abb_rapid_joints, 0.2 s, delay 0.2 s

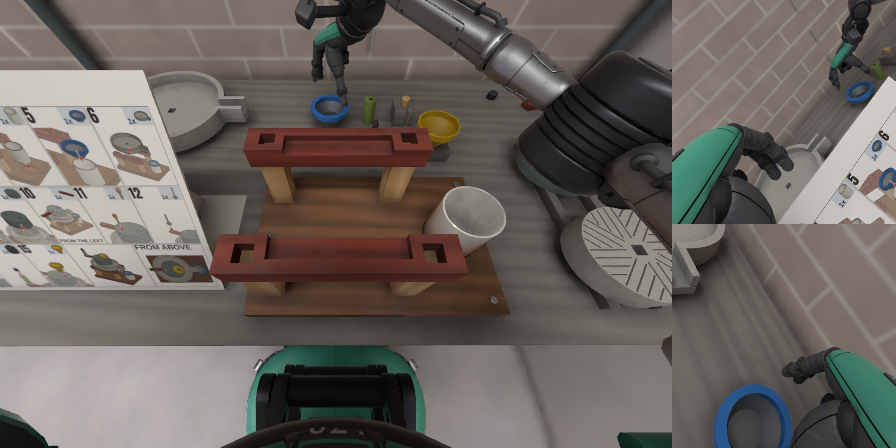R joints 102 10 -74 53 69 -61 10, 742 13 82, 0 0 -100, 85 53 0, 96, tips 15 -12 123, 24 104 125, 6 106 126, -10 41 66, -22 39 59. L joints 24 67 49 121 96 -96 -1, 433 380 298, 23 -10 -97, -88 41 -26, 50, tips 15 -14 124, 24 -79 126, 6 -79 126, -10 -40 66, -21 -39 59. Torso joints 100. Base. Head 0 42. Camera 221 0 383, 48 0 -88, 0 -100 0
T_ROB_R: MoveAbsJ [101.8,10.4,-73.7,53.2,68.6,-60.8,10.3], vmax, fine, tool0;
T_ROB_R: g_MoveTo 96.0;
T_ROB_R: Set_thumb [15.4,-12.4,123.0];
T_ROB_R: Set_index [23.8,104.1,124.9];
T_ROB_R: Set_middle [6.0,106.4,125.5];
T_ROB_R: Set_ring [-10.2,40.7,65.7];
T_ROB_R: Set_little [-21.7,39.3,59.0];
T_ROB_L: MoveAbsJ [24.0,66.6,49.5,121.0,95.7,-95.8,-0.9], vmax, fine, tool0;
T_ROB_L: g_MoveTo 50.1;
T_ROB_L: Set_thumb [14.9,-14.0,124.5];
T_ROB_L: Set_index [24.1,-79.2,125.7];
T_ROB_L: Set_middle [6.0,-79.1,125.6];
T_ROB_L: Set_ring [-10.0,-40.2,65.7];
T_ROB_L: Set_little [-21.3,-38.6,59.3];
Set_torso [100.2];
Set_base [0.0,0.0,0.0];
Set_head [0.0,42.1];

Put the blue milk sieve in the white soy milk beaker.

T_ROB_R: MoveAbsJ [101.3,10.0,-74.1,52.8,67.4,-60.0,12.1], vmax, fine, tool0;
T_ROB_R: Set_thumb [15.4,-13.0,122.7];
T_ROB_R: Set_index [23.9,105.8,124.6];
T_ROB_R: Set_middle [6.0,106.6,125.5];
T_ROB_R: Set_ring [-10.3,40.7,65.1];
T_ROB_R: Set_little [-21.0,38.8,58.3];
T_ROB_L: g_MoveTo 50.2;
T_ROB_L: Set_thumb [14.6,-14.2,124.5];
T_ROB_L: Set_middle [6.0,-79.0,125.5];
T_ROB_L: Set_ring [-10.1,-40.4,65.6];
T_ROB_L: Set_little [-21.0,-38.7,59.3];
Set_base [0.0,-0.1,0.0];
Set_head [0.1,42.1];
